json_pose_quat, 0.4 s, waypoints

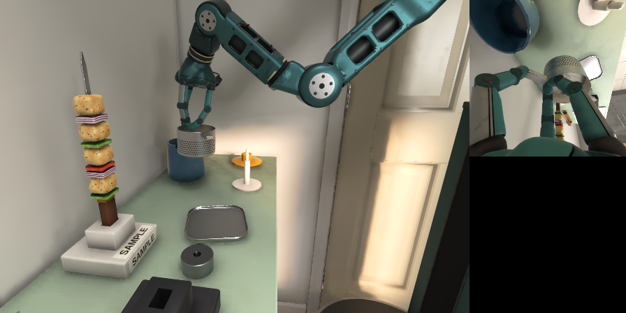R 610 45 183, 11 16 -98, -65 76 5, 21, tips 0 -44 152, 5 3 154, -5 3 154. Camera 381 635 294, 18 -93 -30, -98 -19 0
{"arm": {"position": [0.610, 0.045, 0.183], "rotation": [0.079, -0.344, 0.934, 0.058], "gripper": 0.021, "thumb": [0.000, -0.044, 0.152], "index": [0.005, 0.003, 0.154], "middle": [-0.005, 0.003, 0.154]}}

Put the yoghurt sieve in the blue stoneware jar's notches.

{"arm": {"position": [0.636, -0.016, 0.211], "rotation": [0.084, -0.196, 0.975, 0.054], "gripper": 0.043, "thumb": [0.000, -0.013, 0.141], "index": [-0.032, -0.019, 0.116], "middle": [0.032, -0.019, 0.117]}}
